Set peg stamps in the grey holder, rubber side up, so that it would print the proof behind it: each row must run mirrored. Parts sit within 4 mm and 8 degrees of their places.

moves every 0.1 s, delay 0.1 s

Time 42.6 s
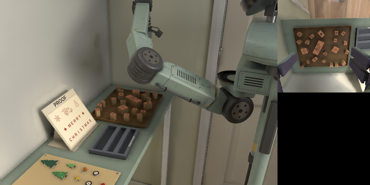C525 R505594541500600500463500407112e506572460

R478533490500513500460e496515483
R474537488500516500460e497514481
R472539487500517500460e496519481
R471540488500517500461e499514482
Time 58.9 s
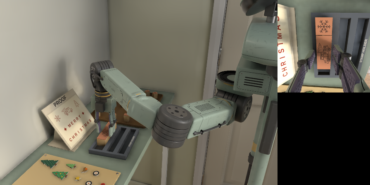C525 R468643477500600500597500474043e523596407

R505481517500499500500
R508486529500498500500
R511494539500498500500
R514498549500498500500
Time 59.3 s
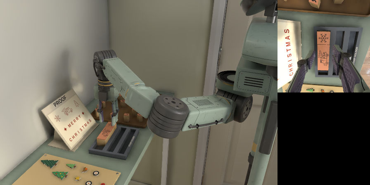C525 R471636487499600500597500476043e521591411

R517500557500497499500
R517500559500497500500
R518500560501497500500
R518500560501497500500
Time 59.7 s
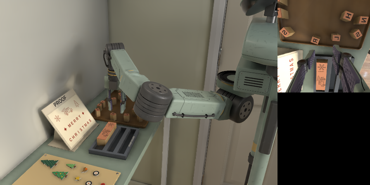C525 R477635508500600499598500479043e511587426

R518500562501497500500
R518500562501497500500
R517500560500497500500
R518500561500497500500
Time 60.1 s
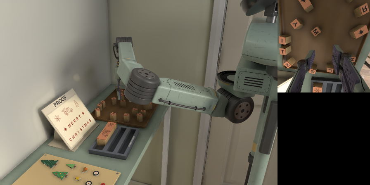C525 R486635538500600500599500485043e503584447

R518500560501497500500
R516500556
R514501549501498501500
R511504540501498501500
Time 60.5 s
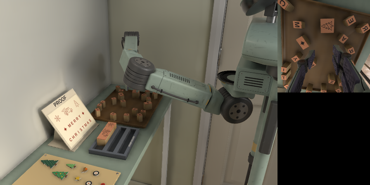C525 R494635564500600499599499488043e501583472

R508509529501498500500
R504512517
R502512507
R500508502
